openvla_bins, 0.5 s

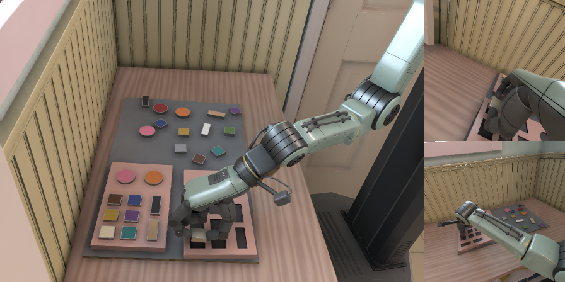R -30 199 783, -21 88 43, -97 -15 -17, 13, tips 23 33 129, 23 78 131, 8 54 78, -13 50 69. Camera 706, 9 -75 -65

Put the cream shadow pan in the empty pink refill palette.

127 136 136 130 126 127 0 128 128 128 128 128 128 128 128 128 128 128 128
